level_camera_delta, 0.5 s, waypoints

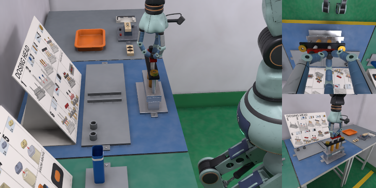R 45 615 1146, 0 100 0, -40 0 -92, 12, tips 0 -13 146, 13 8 146, -13 7 146. Camera 811, 0 56 83, 100 -1 0

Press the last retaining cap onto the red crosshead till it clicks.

R500508500500500500488t500519489i476485483m527487482
